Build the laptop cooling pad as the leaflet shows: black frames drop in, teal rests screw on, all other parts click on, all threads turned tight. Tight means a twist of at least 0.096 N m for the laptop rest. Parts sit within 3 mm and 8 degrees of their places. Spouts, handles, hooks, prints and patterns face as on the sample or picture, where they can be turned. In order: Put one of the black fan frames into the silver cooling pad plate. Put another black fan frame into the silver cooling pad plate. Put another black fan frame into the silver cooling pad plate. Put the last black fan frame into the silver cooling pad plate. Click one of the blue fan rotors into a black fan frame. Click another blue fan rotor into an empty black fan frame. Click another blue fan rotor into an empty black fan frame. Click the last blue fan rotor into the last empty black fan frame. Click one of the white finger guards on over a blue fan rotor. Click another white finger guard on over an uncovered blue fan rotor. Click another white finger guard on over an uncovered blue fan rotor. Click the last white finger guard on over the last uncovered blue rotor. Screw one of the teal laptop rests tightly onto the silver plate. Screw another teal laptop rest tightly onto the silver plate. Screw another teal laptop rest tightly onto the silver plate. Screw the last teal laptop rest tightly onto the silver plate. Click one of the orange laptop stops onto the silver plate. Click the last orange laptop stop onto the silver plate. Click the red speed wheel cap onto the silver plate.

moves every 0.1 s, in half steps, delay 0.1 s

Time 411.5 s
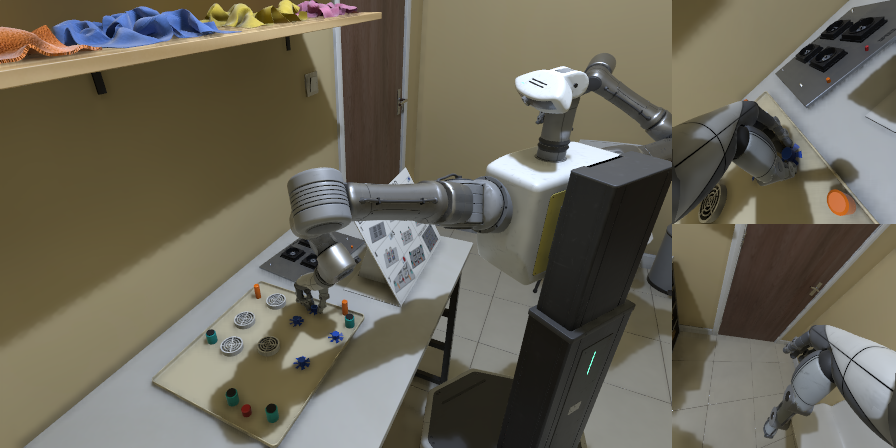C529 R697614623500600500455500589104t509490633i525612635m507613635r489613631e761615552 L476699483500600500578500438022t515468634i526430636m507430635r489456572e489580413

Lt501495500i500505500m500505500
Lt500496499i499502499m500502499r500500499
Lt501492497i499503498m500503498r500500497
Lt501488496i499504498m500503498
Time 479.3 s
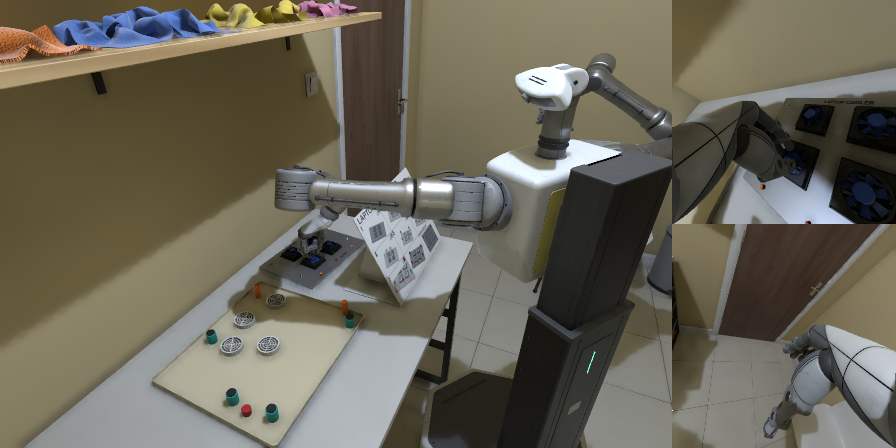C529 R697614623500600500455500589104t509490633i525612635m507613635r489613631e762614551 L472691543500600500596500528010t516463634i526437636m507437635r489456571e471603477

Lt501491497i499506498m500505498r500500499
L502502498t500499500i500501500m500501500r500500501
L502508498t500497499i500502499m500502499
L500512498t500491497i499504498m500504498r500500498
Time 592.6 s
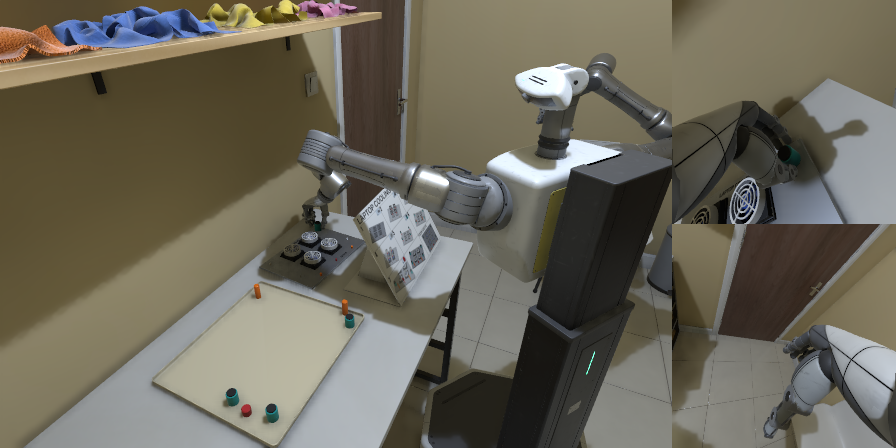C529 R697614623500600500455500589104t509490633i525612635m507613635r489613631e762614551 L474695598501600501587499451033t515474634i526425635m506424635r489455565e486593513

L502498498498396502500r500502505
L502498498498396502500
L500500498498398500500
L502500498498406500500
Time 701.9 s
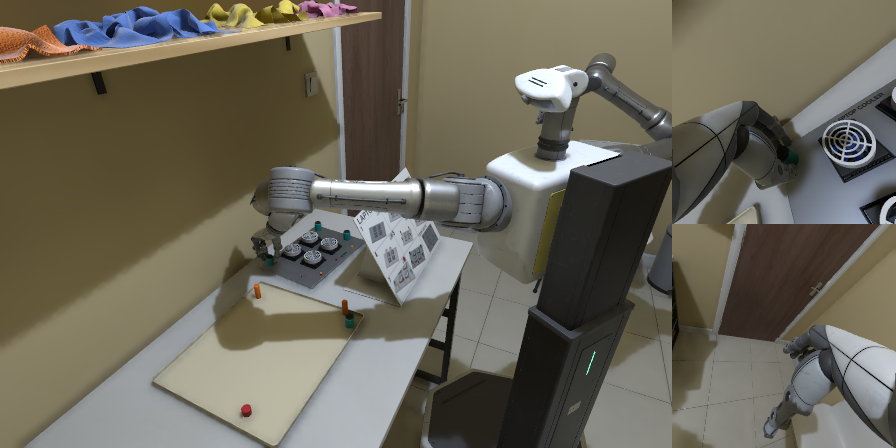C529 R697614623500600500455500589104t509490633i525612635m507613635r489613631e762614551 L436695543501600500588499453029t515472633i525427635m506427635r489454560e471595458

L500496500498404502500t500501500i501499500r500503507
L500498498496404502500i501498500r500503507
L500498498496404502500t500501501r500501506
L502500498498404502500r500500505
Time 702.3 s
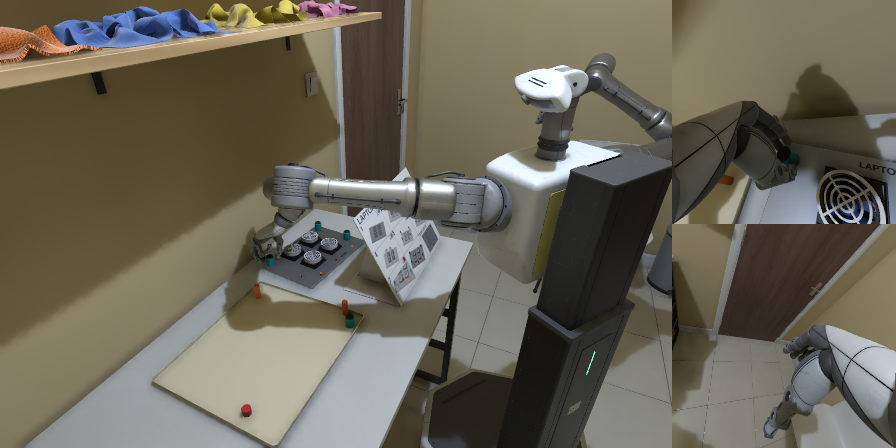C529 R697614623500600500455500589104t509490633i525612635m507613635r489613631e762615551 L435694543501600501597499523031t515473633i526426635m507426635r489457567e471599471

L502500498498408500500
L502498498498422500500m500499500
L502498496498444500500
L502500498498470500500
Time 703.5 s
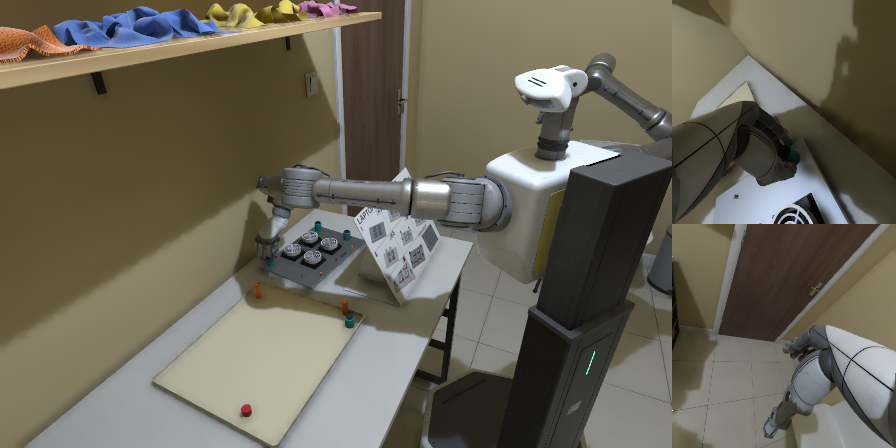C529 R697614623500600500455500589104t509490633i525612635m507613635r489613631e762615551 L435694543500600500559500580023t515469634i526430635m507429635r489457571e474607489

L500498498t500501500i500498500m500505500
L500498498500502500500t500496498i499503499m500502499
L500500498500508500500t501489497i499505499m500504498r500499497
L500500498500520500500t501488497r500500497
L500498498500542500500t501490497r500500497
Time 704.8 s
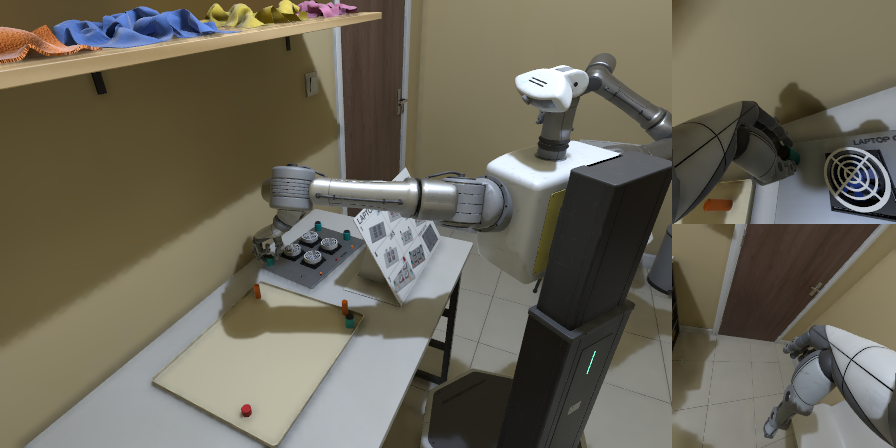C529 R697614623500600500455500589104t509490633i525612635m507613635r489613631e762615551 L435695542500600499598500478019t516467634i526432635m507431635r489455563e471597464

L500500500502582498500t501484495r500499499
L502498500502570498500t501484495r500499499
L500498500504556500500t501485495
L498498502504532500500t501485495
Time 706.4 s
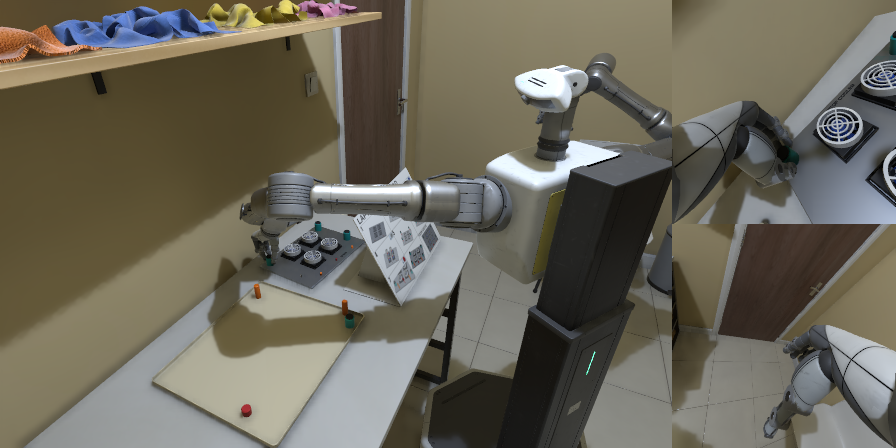C529 R697614623500600500455500589104t509490633i525612635m507613635r489613631e762614551 L435695543501600500569499427025t515470634i526430635m507429634r489454560e471596454

L498496498498406504500i500498500r500502504
L498496500498404504500t500501500i500498500m500499500r500503507
L498496500498404502500r500503507
L500496500498404502500r500501506
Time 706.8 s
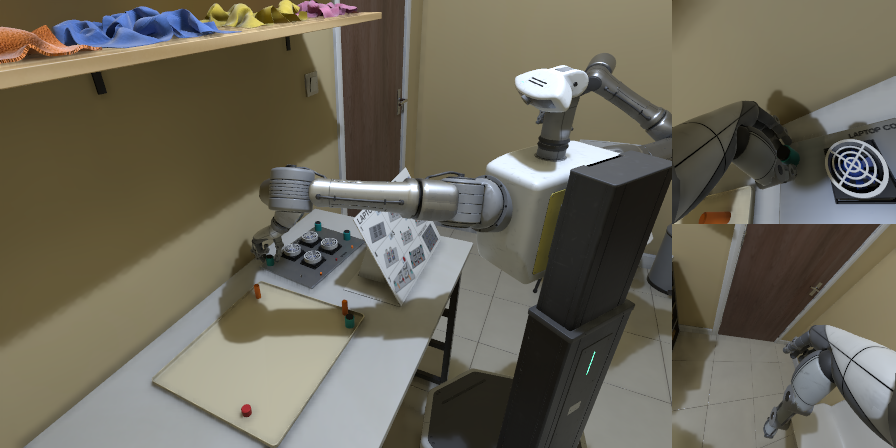C529 R697614623500600500455500589104t509490633i525612635m507613635r489613631e762614551 L435695543501600501599499484030t515473634i526426635m507427635r489456564e471597465

L502498498498404502500m500499500r500500504
L500498498498404502500r500500503
L500498498498412500500
L502500498496428500500
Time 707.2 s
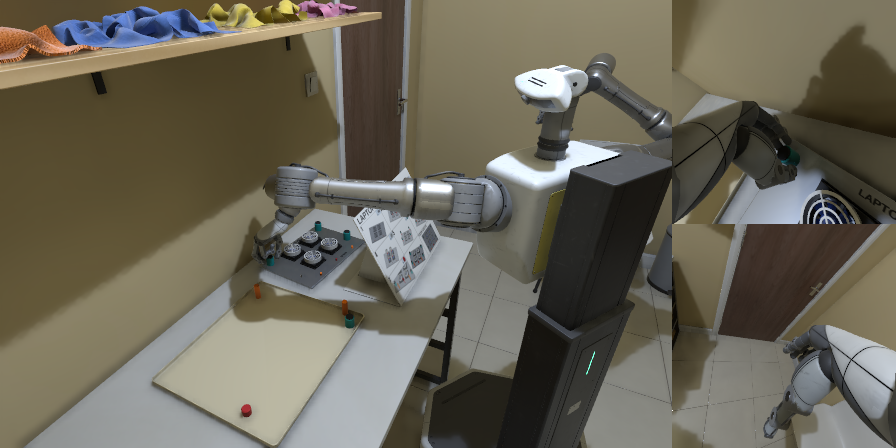C529 R697614623500600500455500589104t509490633i525612635m507613635r489613631e762615551 L435694543500600501585499553031t515473634i526425635m507426635r489457570e472603480

L502500498498452500500r500500501
L502498498498478502500
hold
hold
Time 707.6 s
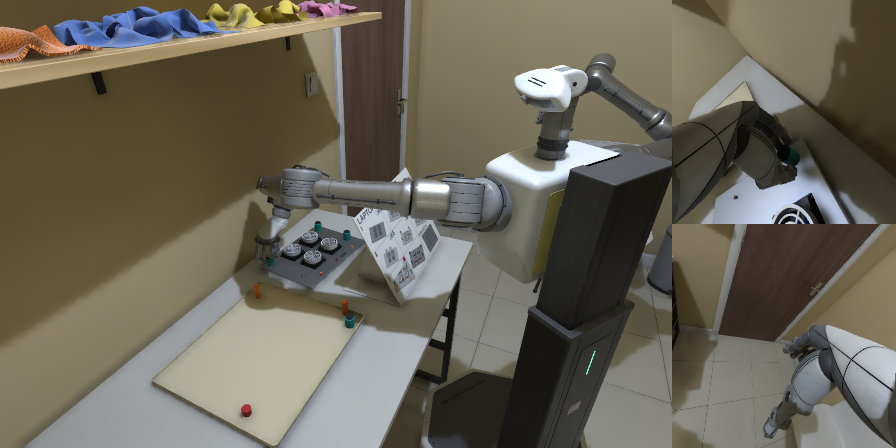C529 R697614623500600500455500589104t509490633i525612635m507613635r489613631e762615551 L435695543500600500559500580031t515473634i526425635m507425635r489457571e474607489

hold
L498498496t500498500i500502500m500502500
Lt501496500i500506500m500506500
Lm500509501
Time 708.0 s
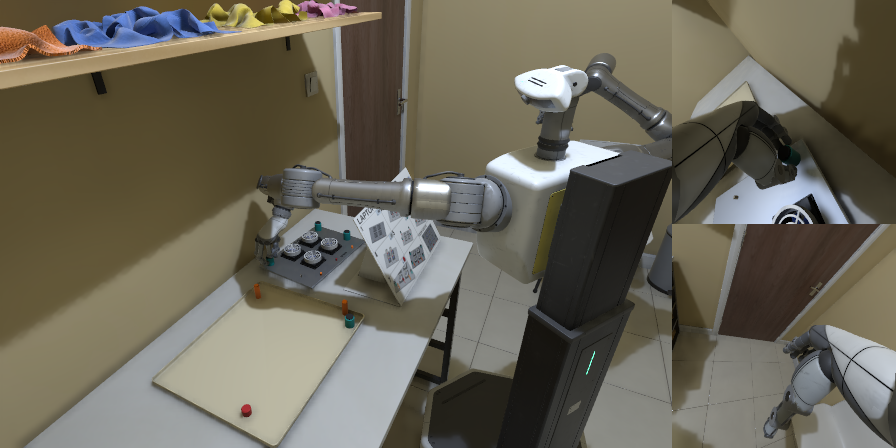C529 R697614623500600500455500589104t509490633i525612635m507613635r489613631e762615551 L435694543500600500559501580030t515472634i526426635m507426635r489457571e474607489

L500500496t501497500m500504500
Lt500497500i500504500m500504500
Li500501500m500501499
L500498498500506500500t500493498i499502499m500503499r500500497
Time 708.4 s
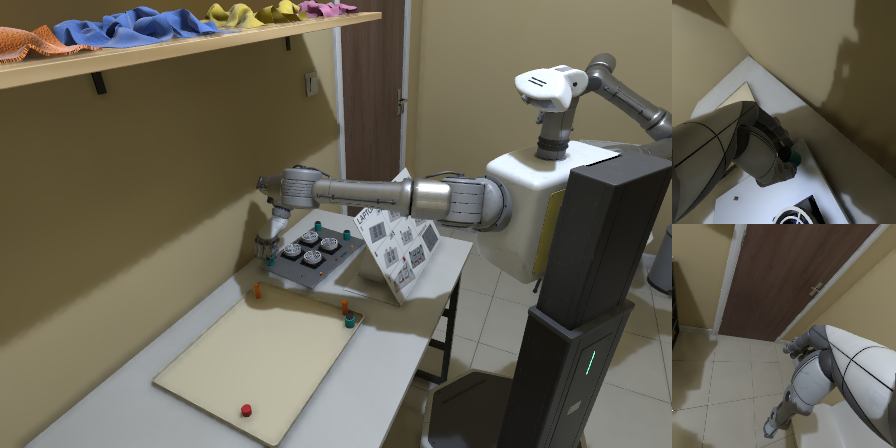C529 R697614623500600500455500589104t509490633i525612635m507613635r489613631e762615551 L435694542500600500560501580022t515470634i526432635m507432635r489457571e474607489

L500498498500518500500t501489497i499503499m500504498
L500500498502538500500t501489497i499504499r500500497
L500498498502556500500t501488497i499505499m500506498r500500497
L500498498500574500500t501488497i499506499r500500497
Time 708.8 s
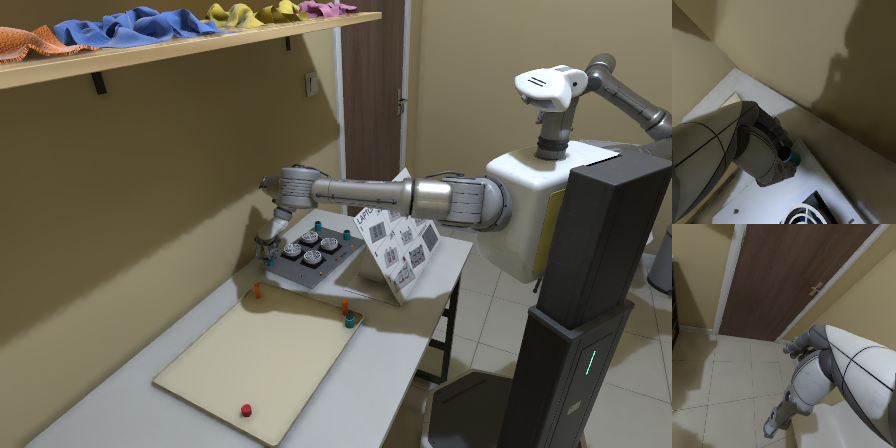C529 R697614623500600500455500589104t509490633i525612635m507613635r489613631e762615551 L435695542500600500575500566020t515469634i525432635m507432635r489457568e473606485

L500498498500586500500t501486496i499506498m499507498r500500497
L500498496500590498500t501484496i499507498r500499497
L500500496500590498500t501484495r500499497
L500500496502592500500t501484495m500507497r500499497
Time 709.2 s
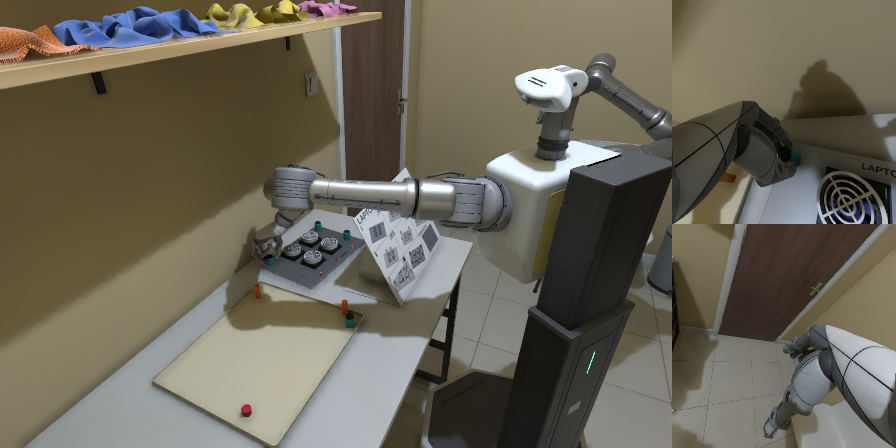C529 R697614623500600500455500589104t509490633i525612635m507613635r489613631e762615551 L435695542500600499600500508019t515468634i525433635m506433635r489456564e471600472

L500500496502590500500t501484496r500499497
L500500496502588498500t500485496
L502500496502584498500t500485496r500499498e504490456
L502500496502574498500t500485496r500498499
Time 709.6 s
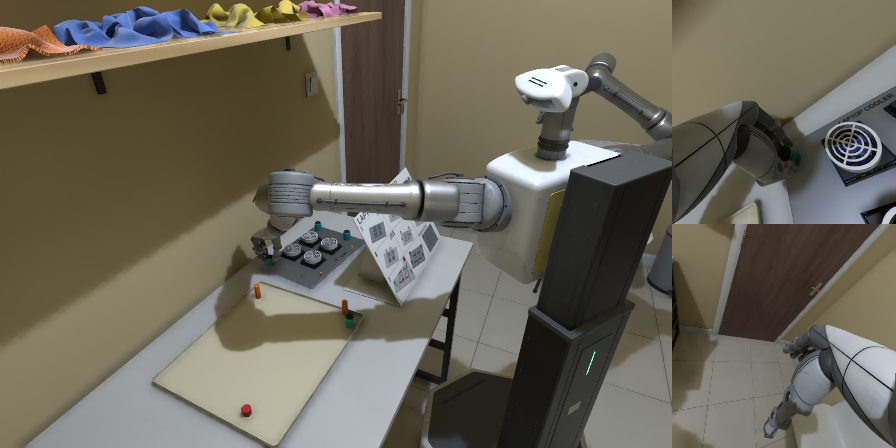C529 R697614623500600500455500589104t509490633i525612635m507613635r489613631e762615551 L435695542500600499583499444019t516467634i525432635m506432635r489455561e471597458

L500500498502560498500t500486496
L498498498502536500500t500486496i499509497m500509497
L498498498502514500500t500486496
Lt500486496m500508497
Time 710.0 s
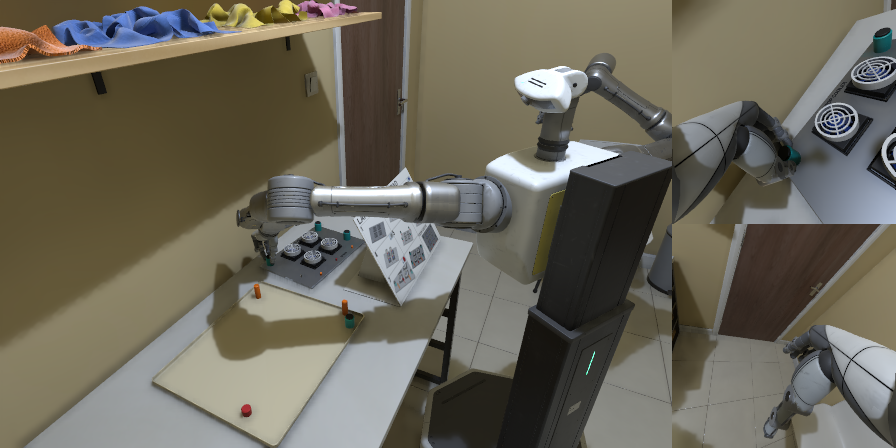C529 R697614623500600500455500589104t509490633i525612635m507613635r489613631e762615551 L435694542499600499556500417019t516468634i525432635m507432635r489453560e471598452

Lt500485496i499507498
Lt500487496i499506498m500506497
Lt500495499i500503499m500503499
Lt500501500i500499500m499500500
Lm500499500
L502500498500498500500
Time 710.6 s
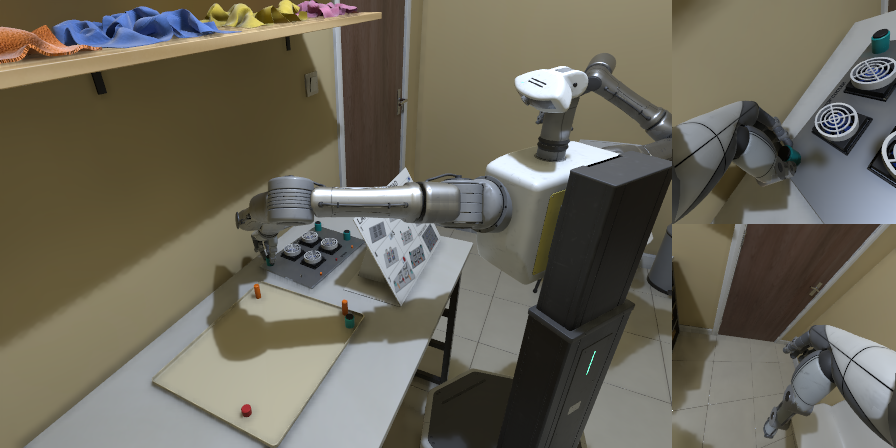C529 R697614623500600500455500589104t509490633i525612635m507613635r489613631e762615551 L435694542500600500556500417021t515469634i526432635m507432635r489453560e471598452

L502500498500482500500t500501500i500499500m500499500
L502500498500462500500t500502500i500498500m500498500
L504498500500444500500t499504500i500495500m500495500
L502498500500424500500m500496500e496508534
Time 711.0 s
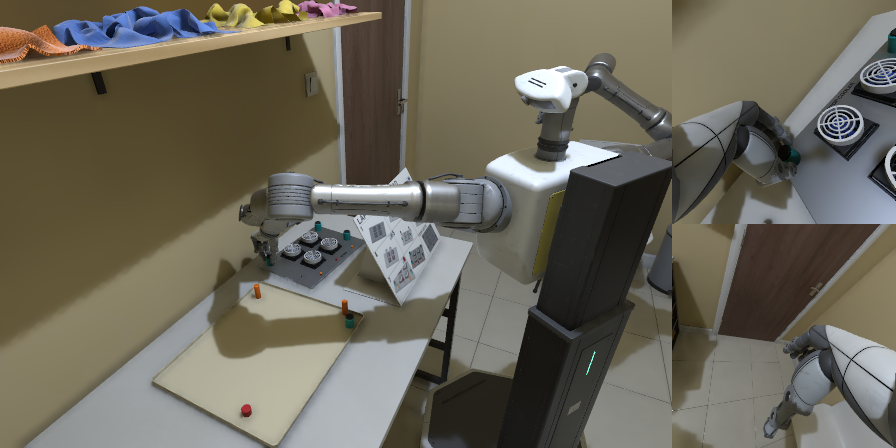C529 R697614623500600500455500589104t509490633i525612635m507613635r489613631e762615551 L435695542500600500567500426024t515470634i526429635m506430635r489453560e471596454

L498496500500408502500t500502500i499497500m500498500
L498496500498404502500i500499500m500498500r500502505
L502496502498404502500r500503507
L504498500498404500500r500503507
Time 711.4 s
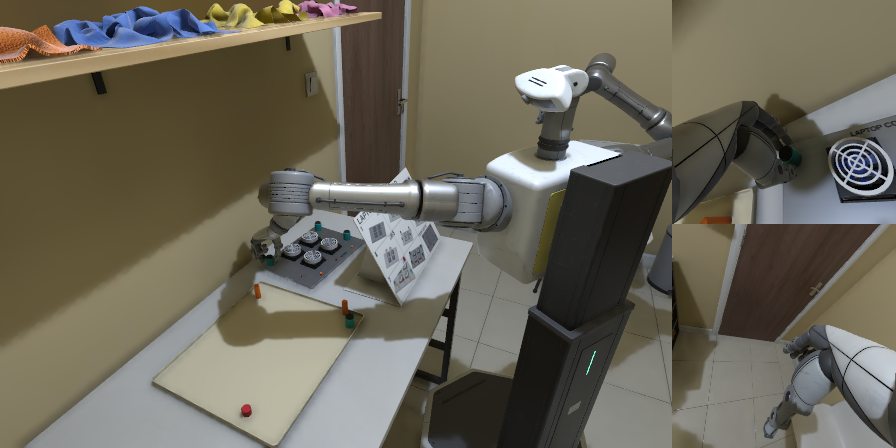C529 R697614623500600500455500589104t509490633i525612635m507613635r489613631e762614551 L435695542501600501598500480031t515473634i525425635m507426635r489454561e471598463

L504500500498404500500r500501506
L502500500498406500500r500500504
L504498500498412500500
L504500500498426500500e516520572
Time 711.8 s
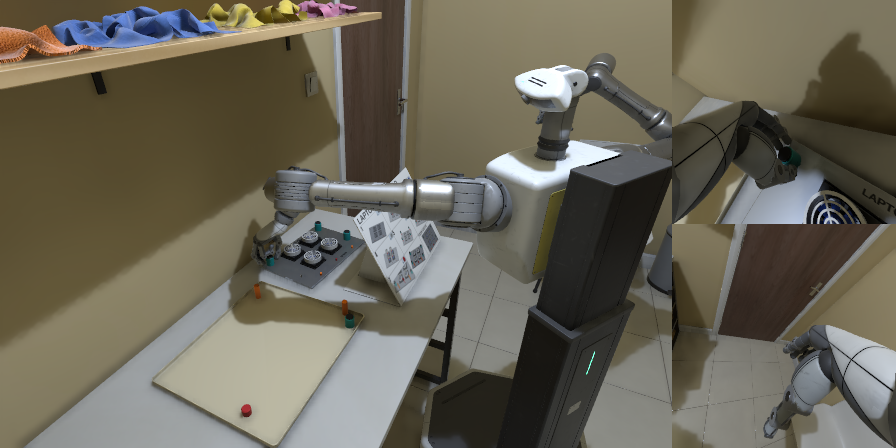C529 R697614623500600500455500589104t509490633i525612635m507613635r489613631e762615551 L434695542500600501587500550032t515473634i526425635m507425635r489456570e472604478

L504500500498446498500r500500501
L502498500498472498500
L502498498
hold
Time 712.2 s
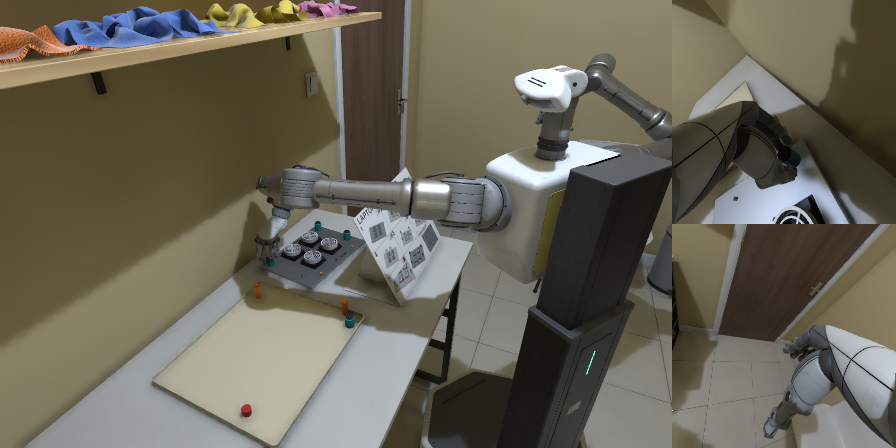C529 R697614623500600500455500589104t509490633i525612635m507613635r489613631e762615551 L435695542500600500559500581032t515473634i526425635m507425635r489456571e474607488

hold
Lt500498500i500502500m500503500
L502498500t501496500i500504500m500505500
L502498500t501496500i500504500m500505500
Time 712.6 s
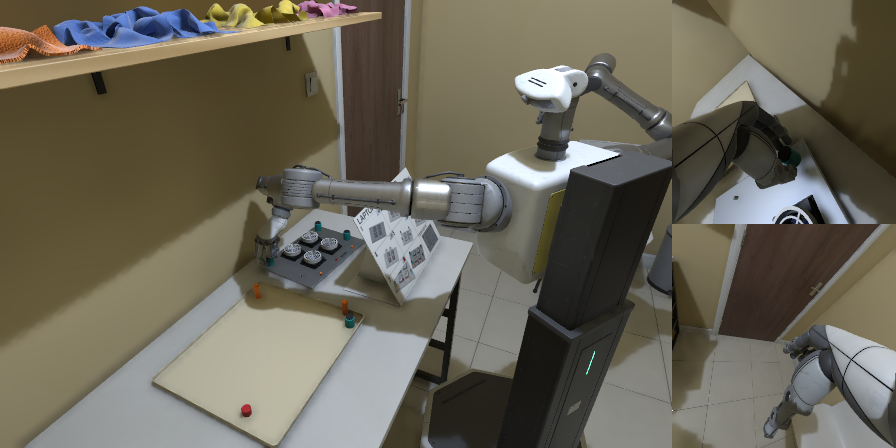C529 R697614623500600500455500589104t509490633i525612635m507613635r489613631e762615551 L435695542500600500559500581030t515472634i526426635m507426635r489456571e474607489

Lt501496500i500504500m500505500
Lt501497500i500504500m500505500
Lt500499500i500504500
L502500498500508500500t500498499i500501500m500502499
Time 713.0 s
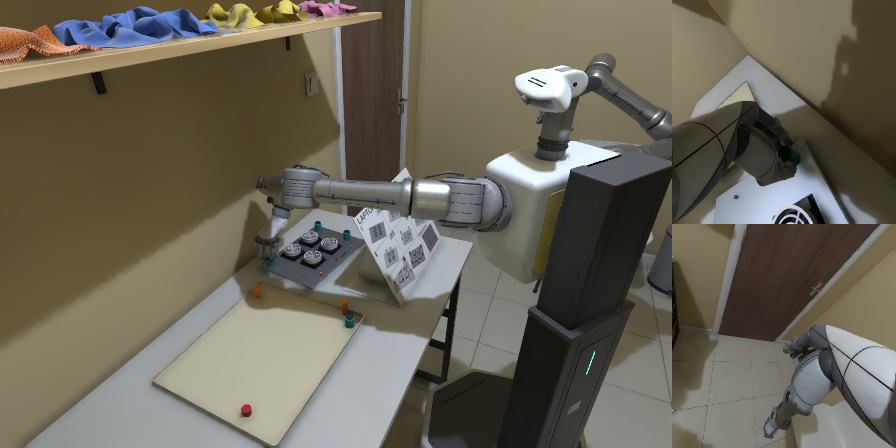C529 R697614623500600500455500589104t509490633i525612635m507613635r489613631e762615551 L435694543500600500559500581022t515469634i526431635m507431636r489456571e474607489

L502500498500518500500t501491498i499503499m500504498r500500498
L500498498500538500500t501484496i499506498m500507497r500500497
L500498498500556500500t501484496i499507498m500507497
L500498498502574500500t501483496i499508498m500509497r500500497
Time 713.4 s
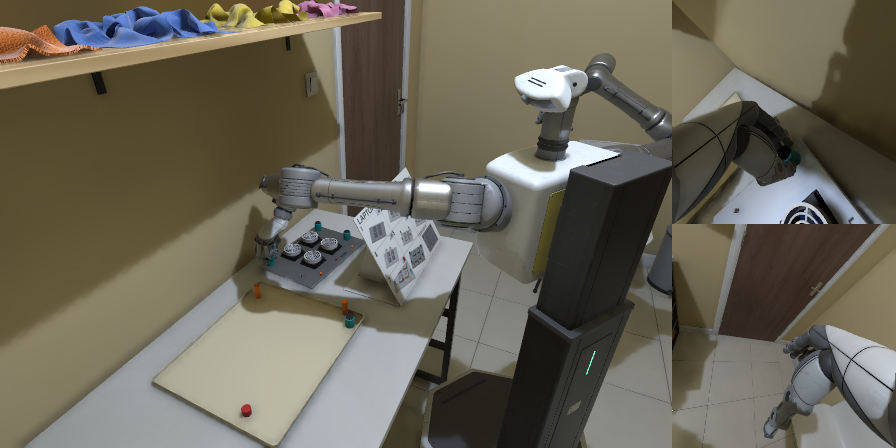C529 R697614623500600500455500589104t509490633i525612635m507613635r489613631e762615551 L435695543500600499575500566020t516468634i526431635m507432635r489456569e473606486

L500498498502586500500t501484496r500500497
L500498498502590500500t501484495r500500497
L500500498502590500500t501484495r500499497
L500500500500590500500t501484495r500499497
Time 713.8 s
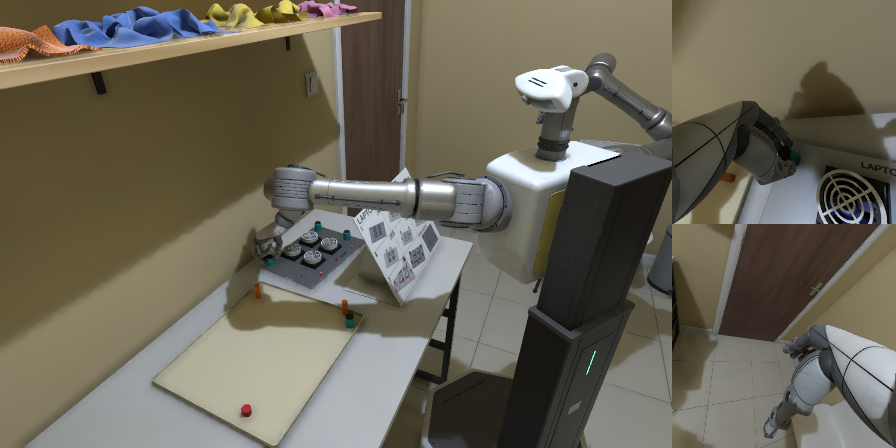C529 R697614623500600500455500589104t509490633i525612635m507613635r489613631e762615551 L435695542500600500600500508019t516467634i526432635m507432635r489456566e471600472

L500500500500590500500t501484495r500499497e502480438
L502500498502588498500t501484495r500499497
L504500498502584496500t501483495
L502500500502572498500t501484495r500499498
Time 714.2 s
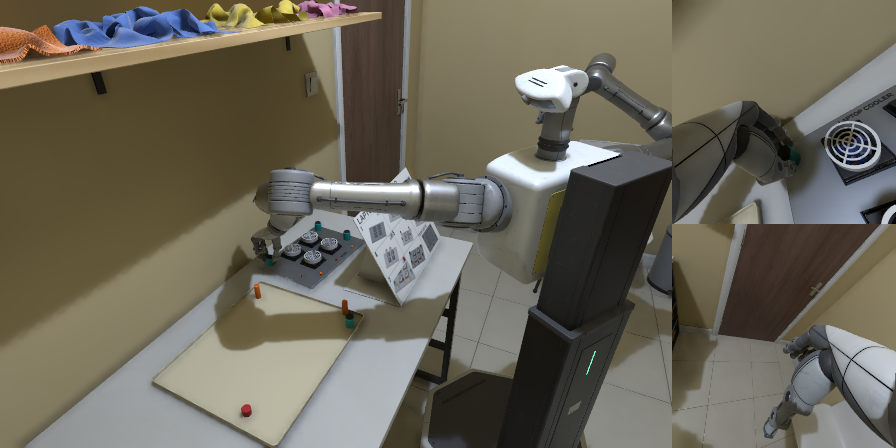C529 R697614623500600500455500589104t509490633i525612635m507613635r489613631e762615551 L435695542500600499582499443019t516467634i526431635m507432636r489455562e471596458

L502500500502560498500t501484495i498509497r500499499
L502498500502538500500t501484495
Lt501484495
L502500500t501483495i499508498
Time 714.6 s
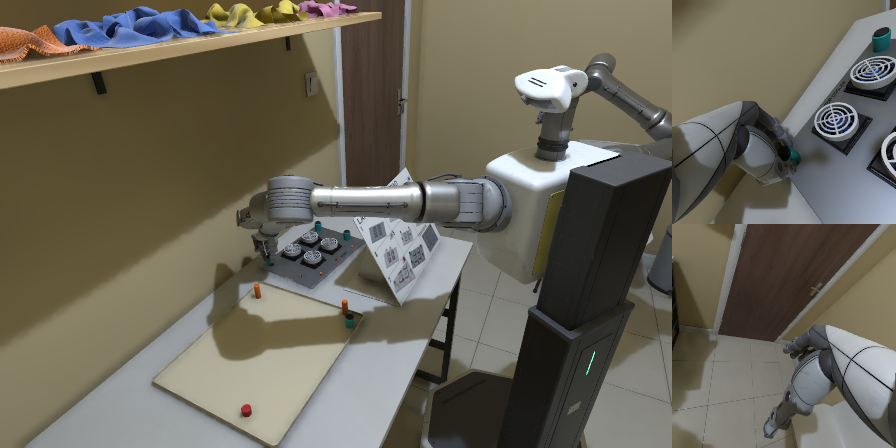C529 R697614623500600500455500589104t509490633i525612635m507613635r489613631e762615551 L435695542499600499556500417019t516468634i525432635m507432635r489454560e471598452

Lt501483495
L502498500t501486496i499506498m499507497
Lt500494499i499503499m500503499
Lt500501500i499500500m501500500
Li500499500m501499500
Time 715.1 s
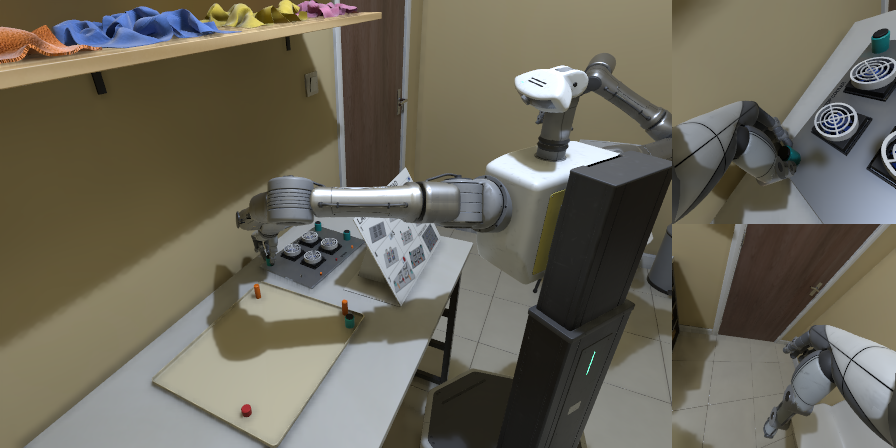C529 R697614623500600500455500589104t509490633i525612635m507613635r489613631e762615551 L435695542500600500556500417020t515468634i525432635m507432635r489454560e471598452

Li500499500m500499500
L504500498500482498500t500500499i500499500m500499500
L504500498500460498500t500502500i500498500m500498500
L502500498500444500500t499505500i500495500m500494500r500501502
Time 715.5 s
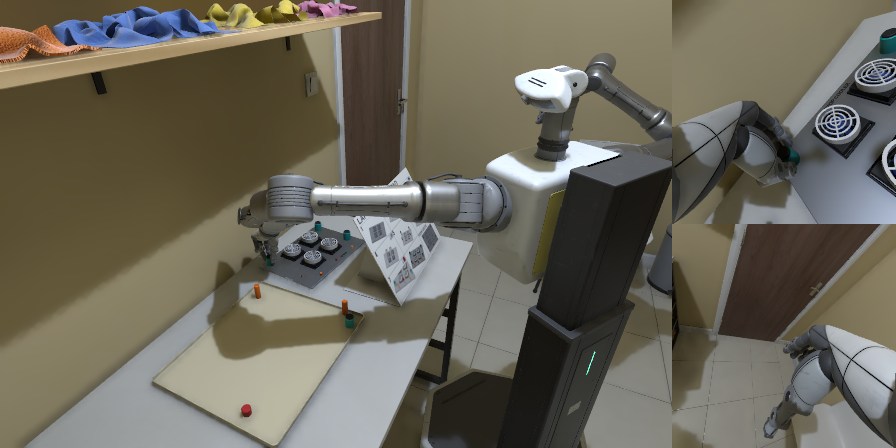C529 R697614623500600500455500589104t509490633i525612635m507613635r489613631e762615551 L435695542501600500564499423023t515470634i525430635m507430636r489454560e471598453

L500498498498426502500t499504500m499494499r500501505
L498496500498412502500m499495499r500501506e498500556
L498496500500406502500m500499500r500501506
L500498500498404502500r500501505
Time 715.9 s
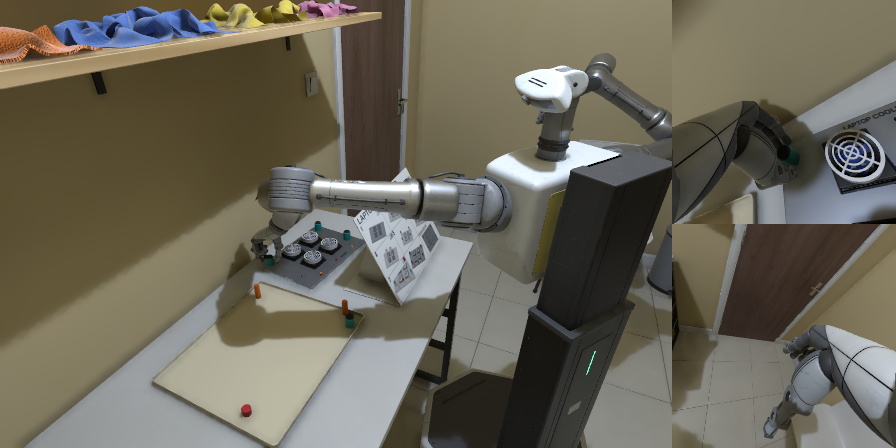C529 R697614623500600500455500589104t509490633i525612635m507613635r489613631e762615551 L435695543501600501595499470033t515474634i525425635m506423635r489455566e471596460

L500498500496404502500r500502504
L500498500496404502500m500501500r500501503
L502498498498404502500
L502498498498410502500
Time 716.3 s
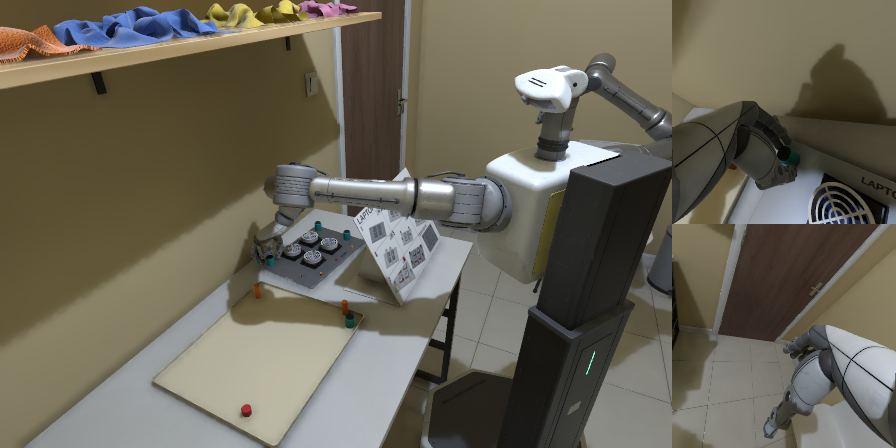C529 R697614623500600500455500589104t509490633i525612635m507613635r489613631e762615551 L435695543500600501591499540033t515474634i525425635m507425636r489457571e472600476

L502498498498424500500
L502498498498442500500
L502498498498470500500
hold
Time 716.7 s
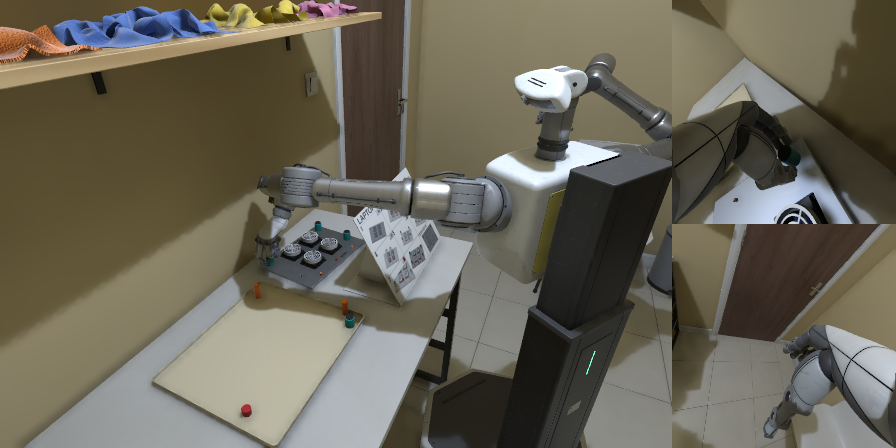C529 R697614623500600500455500589104t509490633i525612635m507613635r489613631e762615551 L435695543500600500560500580033t515474634i525425635m507425635r489456571e474606488

L500500498
hold
Lt500499501i500502500m500503500
Lt501496501i500505500m500505500
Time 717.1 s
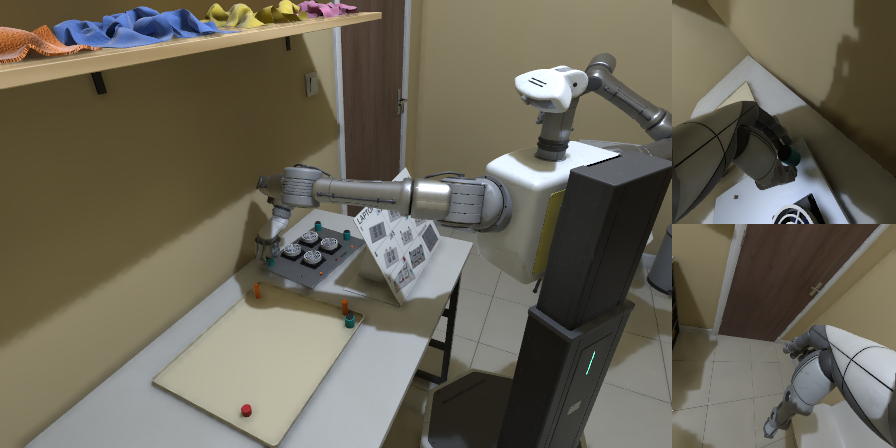C529 R697614623500600500455500589104t509490633i525612635m507613635r489613631e762615551 L435695543500600500560500580032t515474634i525425635m507425635r489456571e474607489

L500498498t501492500m500505500
Lt501494500i500505500m500505500
Lt501495500i500505500m500505500
Lt500496499i500502499m500502499
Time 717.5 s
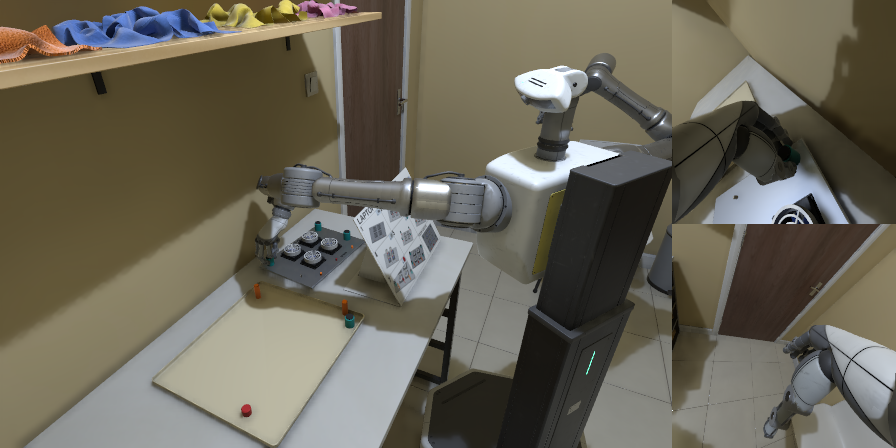C529 R697614623500600500455500589104t509490633i525612635m507613635r489613631e762615551 L435695543500600500560500580022t515469635i525430636m507431636r489456571e474607489

Lt501490497i499504499m500504498r500500498
L500498498502508500500t502483494i499507497m499506496r500500497
L500498498500522500500t501483495m499507497
L500498498500542500500t501483495i499509497m500508497r500500497e496476478
L500496496500560500500t501483495i499509498r500500497
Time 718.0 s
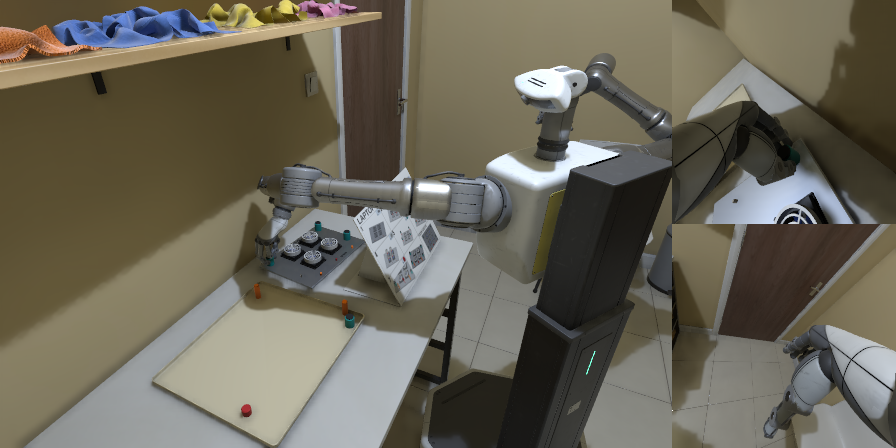C529 R697614623500600500455500589104t509490633i525612635m507613635r489613631e762615551 L435695543500600500566500575019t516467634i525431635m506432635r489456568e474606488

L500498496500576500500t501483495
L498498498502586500500t501483495r500499497
L500498498502590500500t501483495r500499497
L500498498502592500500t501483495
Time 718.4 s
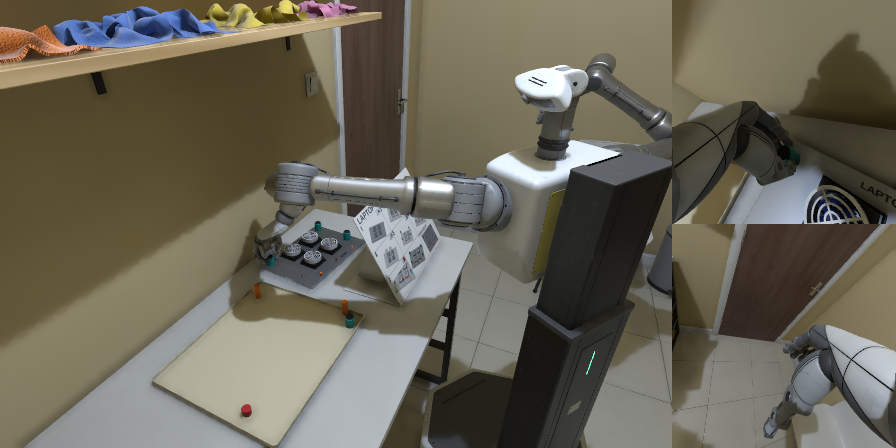C529 R697614623500600500455500589104t509490633i525612635m507613635r489613631e762615551 L435695543500600500595500530019t516467634i526432635m507432635r489456565e472600476

L498498498500592500500t501483495r500499497
L500498498500590500500t501483495
L500498498502588498500t501483495r500499498
L502500498502584496500t501483495r500499499
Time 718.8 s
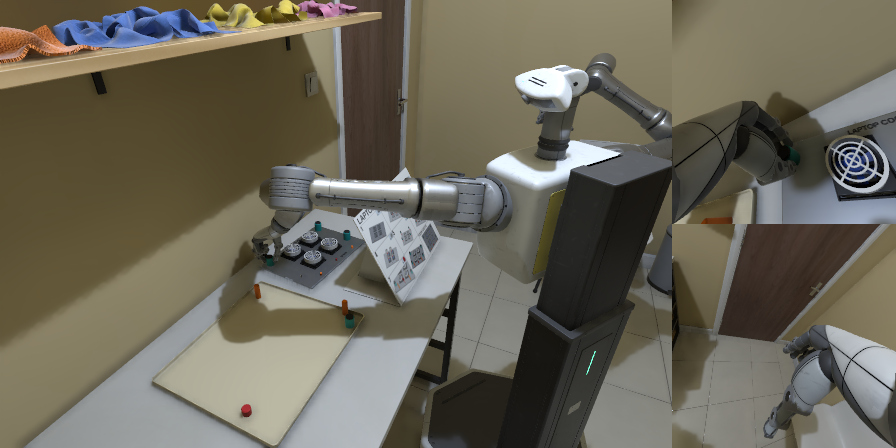C529 R697614623500600500455500589104t509490633i525612635m507613635r489613631e762614551 L435695542500600499593500463019t516467634i526432635m507432635r489455562e471596461

L502500498502570498500t501483495r500499499
L500498500504556500500t501483495
L500498500504532500500t501483495
L500498500502510500500t501483495
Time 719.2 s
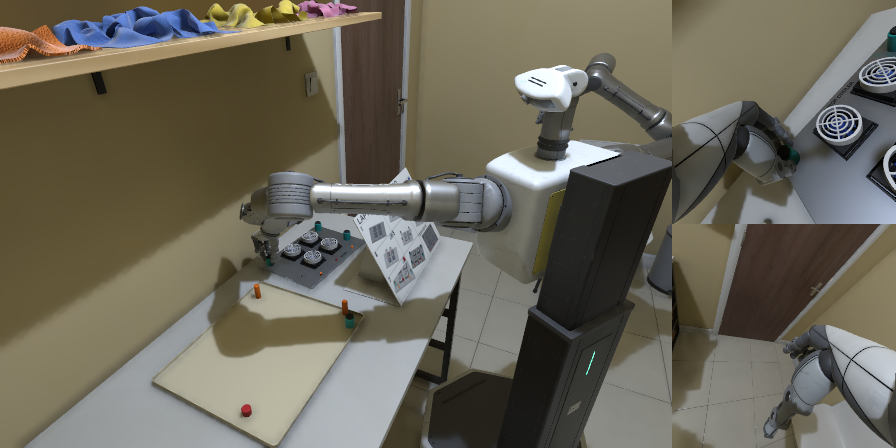C529 R697614623500600500455500589104t509490633i525612635m507613635r489613631e762614551 L435695542500600499560499420019t516467634i526432635m507432635r489454560e471597453

Lt501483495
Lt501483495
L500498500t501486496i499506498m500506498
Lt500495498i499502499m500502499
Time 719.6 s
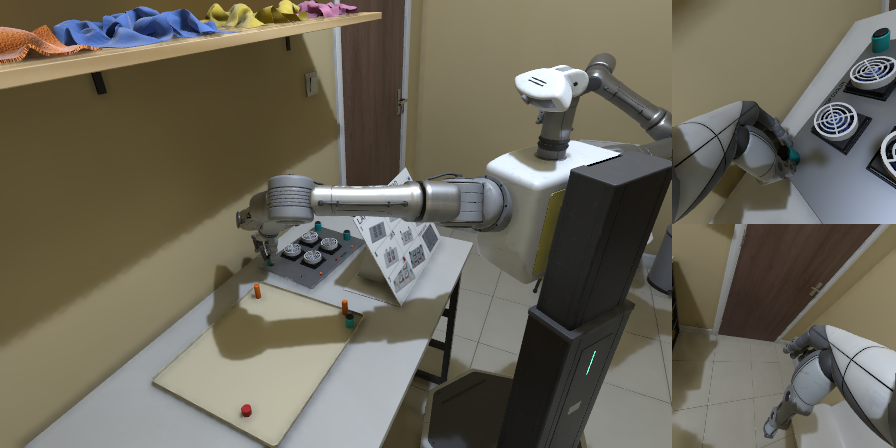C529 R697614623500600500455500589104t509490633i525612635m507613635r489613631e762614551 L435695542500600500557500417019t516467634i526432635m507432635r489454560e471598452

Lt500501500i500499500m500499500
hold
L502498500500498500500i500499500m500499500
L502498498500480500500t500500499i500499500m500499500e500484520
L502500498500460500500t500501500i500497500m500497500
L502498500500442500500t499505500i500494500m500494500r500501503
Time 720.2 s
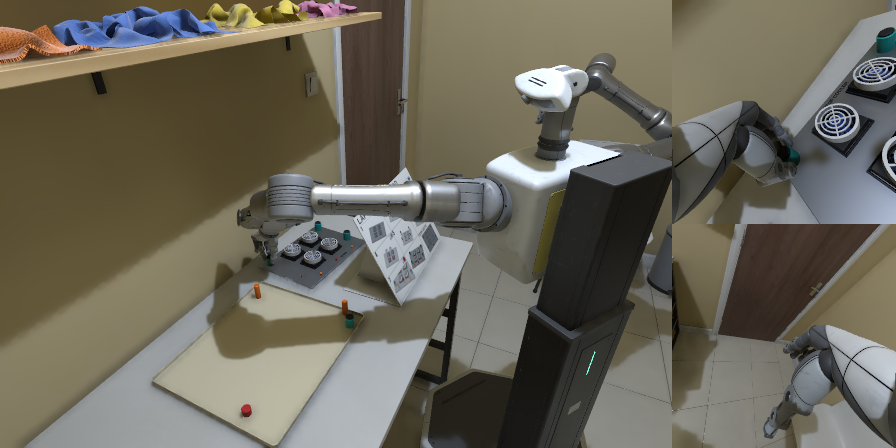C529 R697614623500600500455500589104t509490633i525612635m507613635r489613631e762614551 L435695542500600500562500421023t515470634i526430635m507430635r489454560e471596454

L500498500498422500500t499504500i500495500r500502506e498506532
L498496498498408502500m500497500r500503507
L500498498498404502500r500502507
L500496500498404502500r500501505
